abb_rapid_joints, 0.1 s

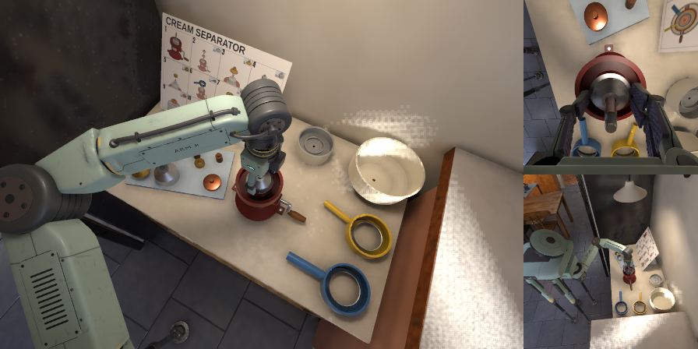R joints -67 108 77 103 -110 -98 47, 689 107 159, 1 0 -100, 100 8 1, 66. Torso joints 569. Base. Camera 473 -26 690, 38 23 -90, 58 -81 4
MoveAbsJ [-67.4,107.6,77.4,102.5,-109.9,-97.6,46.8], vmax, fine, tool0;
g_MoveTo 66.2;
Set_torso [569.4];
Set_base [0.0,0.0,0.0];

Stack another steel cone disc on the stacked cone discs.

MoveAbsJ [-67.6,108.1,76.5,101.8,-110.5,-98.5,47.3], vmax, fine, tool0;
Set_base [-0.2,0.0,0.0];
